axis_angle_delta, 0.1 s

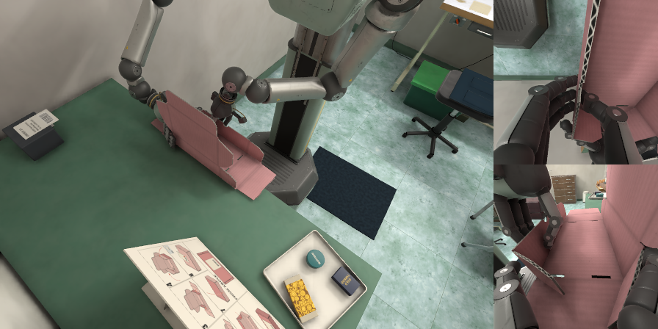R 460 -164 814, -11 96 -26, 99 13 3, 126, tips 0 -91 135, 23 90 137, 0 89 137, -23 90 137. L 384 -109 806, 14 -24 -96, 99 2 14, 0, tips 0 10 145, 23 -4 146, 0 -5 145, -23 -5 145. Base. Camera 867 365 1577, -46 -30 -84, -63 78 7

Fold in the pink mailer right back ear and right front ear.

right position: 0.1 0.6 -0.6; rotation: -0.05 -0.53 -0.85 4.4; thumb: 0.0 -0.1 0.0; index: 0.0 -0.3 0.1; middle: 0.0 -0.1 0.0; ring: 0.0 0.0 0.0
left position: 0.0 0.0 -0.1; rotation: 0.97 -0.11 0.21 0.1; gripper: 0.0; thumb: 0.0 -2.1 -1.1; index: 0.0 1.6 -0.9; middle: 0.0 0.9 -0.4; ring: 0.0 1.7 -0.9
base: 0.0 0.0 0.0
